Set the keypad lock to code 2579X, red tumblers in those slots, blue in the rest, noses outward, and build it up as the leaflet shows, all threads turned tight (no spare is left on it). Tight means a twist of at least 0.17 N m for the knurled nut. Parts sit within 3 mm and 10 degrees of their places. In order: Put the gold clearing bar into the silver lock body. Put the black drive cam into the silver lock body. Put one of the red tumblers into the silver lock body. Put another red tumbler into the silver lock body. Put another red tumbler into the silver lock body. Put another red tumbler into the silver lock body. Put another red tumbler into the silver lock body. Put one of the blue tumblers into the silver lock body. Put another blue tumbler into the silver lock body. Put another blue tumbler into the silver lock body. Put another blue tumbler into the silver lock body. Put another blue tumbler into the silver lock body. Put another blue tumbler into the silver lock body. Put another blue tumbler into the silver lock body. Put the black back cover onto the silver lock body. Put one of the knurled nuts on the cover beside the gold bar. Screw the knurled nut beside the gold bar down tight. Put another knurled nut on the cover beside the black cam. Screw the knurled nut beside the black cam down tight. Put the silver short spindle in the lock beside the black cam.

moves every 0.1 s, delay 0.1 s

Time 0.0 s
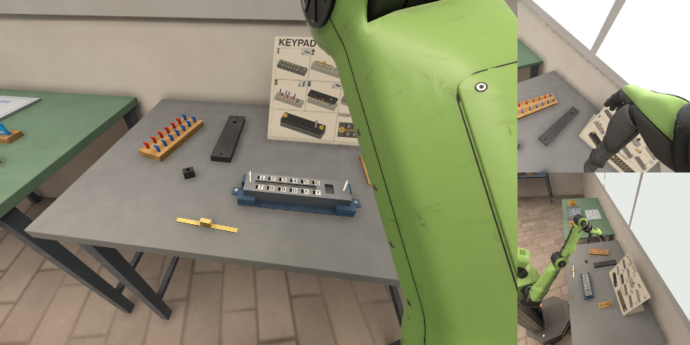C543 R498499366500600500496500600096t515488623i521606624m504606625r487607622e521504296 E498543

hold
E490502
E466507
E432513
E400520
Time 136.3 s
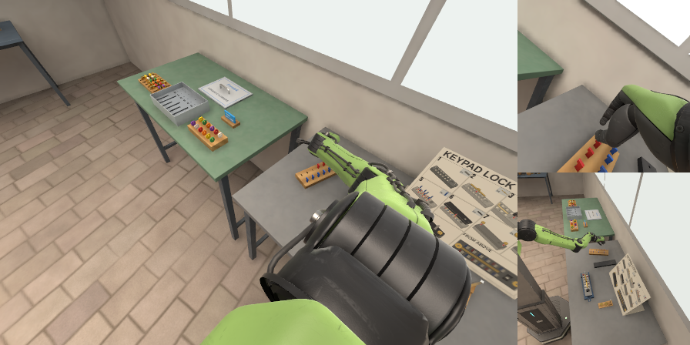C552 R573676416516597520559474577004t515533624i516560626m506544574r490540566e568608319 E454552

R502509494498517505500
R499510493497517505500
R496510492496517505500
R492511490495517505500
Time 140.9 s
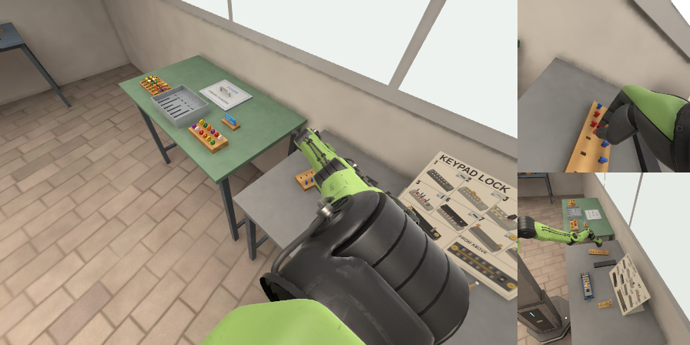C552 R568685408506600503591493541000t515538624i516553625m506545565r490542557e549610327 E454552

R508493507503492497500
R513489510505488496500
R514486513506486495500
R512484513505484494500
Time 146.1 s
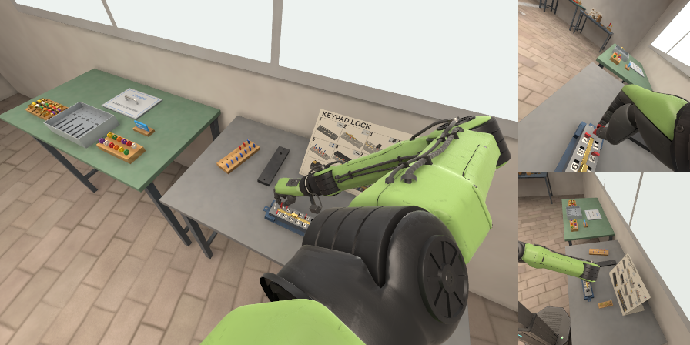C552 R522673349493600502411493546000t515538624i516553625m506545565r490543557e588572321 E454552

B491501489
R495500503
hold
hold
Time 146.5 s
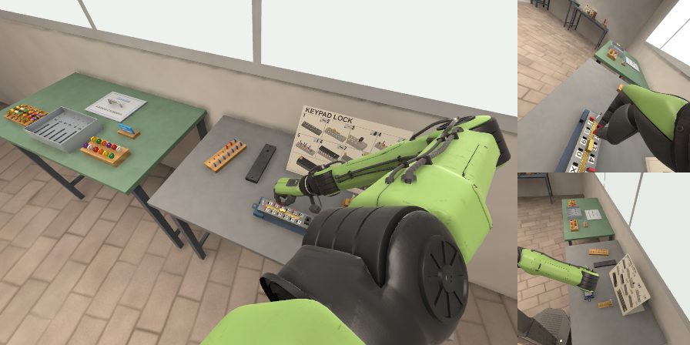C552 R522672349493600502411493546000t515538624i516553625m506545565r490543557e592572318 E454552

hold
hold
hold
hold
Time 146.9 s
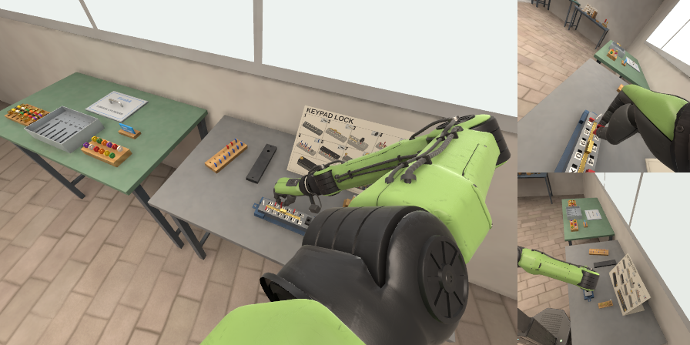C552 R521672349493600502411493546000t515538624i516553625m506545565r490543557e591572319 E454552

hold
R497499501501503501500 B500500500
R496498501501505502500
R496498500
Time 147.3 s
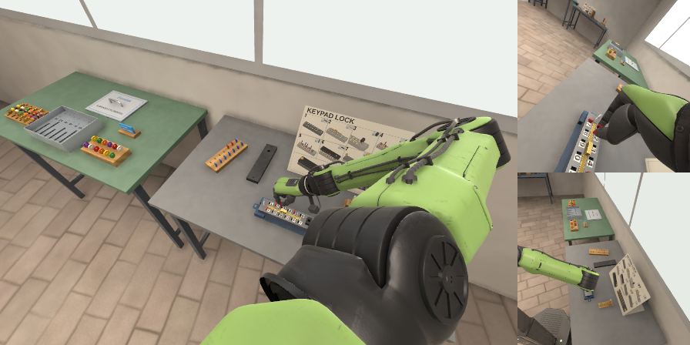C552 R521672349493600503413492548000t515538624i516553625m506545565r490543557e592573318 E454552

hold
hold
hold
R500501500
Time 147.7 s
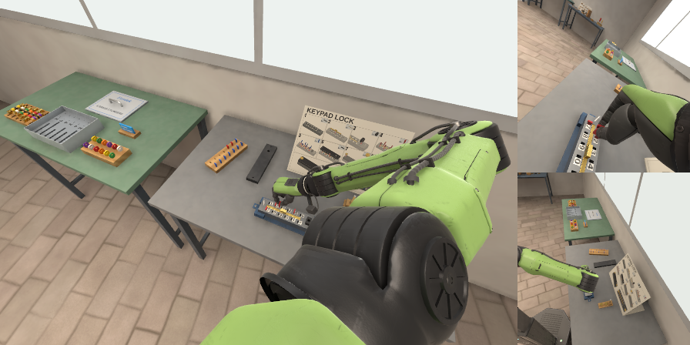C552 R520672349492600503414491550000t515538624i516553625m506545565r490543557e593574317 E454552

R500505500e500506499
R500513500e500514499
R500521500e501522497
R499526501e502527496
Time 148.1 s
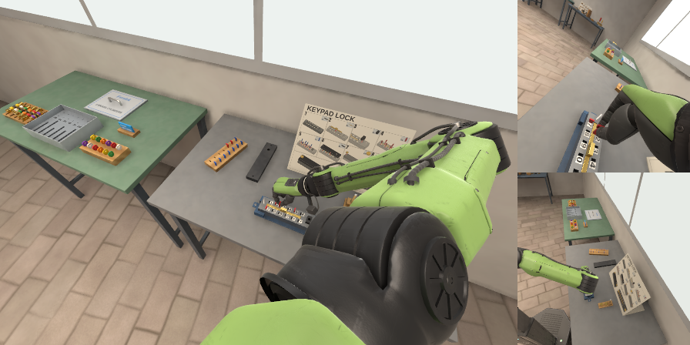C552 R520672349492600504414491550000t515538624i516553625m506545565r490543557e593573317 E454552

R499526501e501526497
R499521500e499521502
R499514500e499513503
R499505500
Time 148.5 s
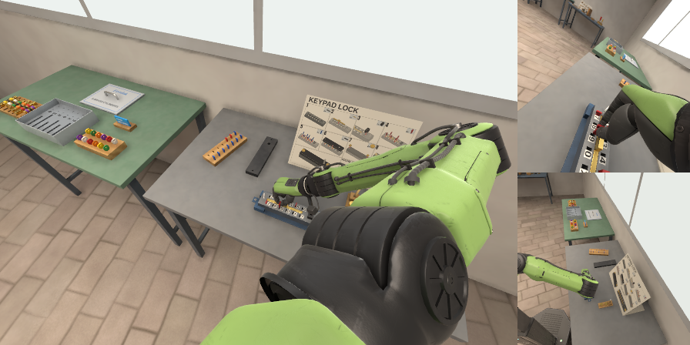C552 R520672349492600504414491550000t515538624i516553625m506545565r490543557e593574316 E454552

hold
hold
hold
hold
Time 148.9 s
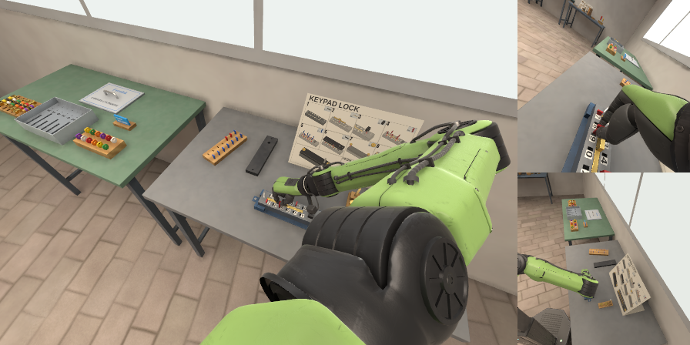C552 R520672349492600503414491550000t515538624i516553625m506545565r490543557e593574317 E454552

hold
R500500499501500499500
hold
hold
hold
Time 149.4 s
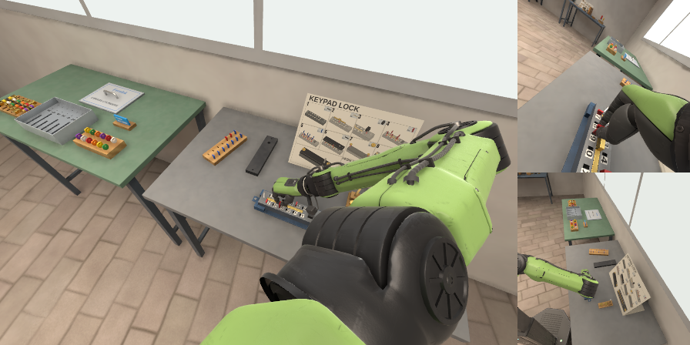C552 R520672349493600504414492549000t515538624i516553625m506545565r490543557e593574317 E454552

R501500500
R501500500499500500500
hold
hold
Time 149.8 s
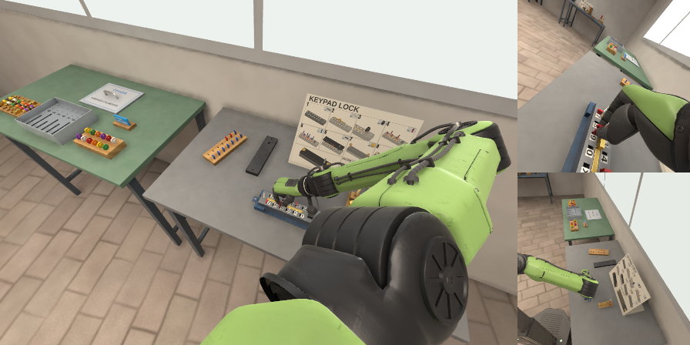C552 R521672349493600504414492550000t515538624i516553625m506545565r490543557e593574317 E454552

hold
hold
hold
R499500499
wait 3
R500502500
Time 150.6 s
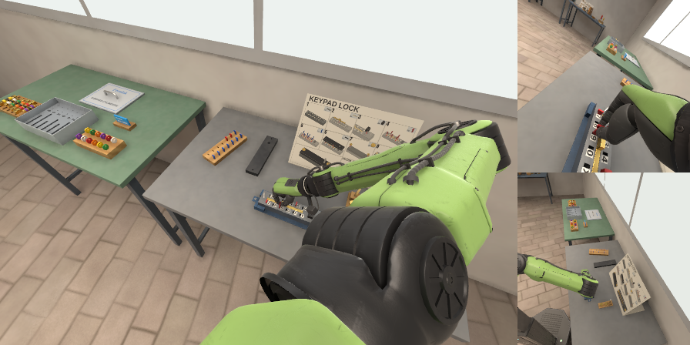C552 R520672349493600503414492550000t515538624i516553625m506545565r490543557e593574317 E454552

R500504500
R500505500
R499502500501500500500t502507498
hold
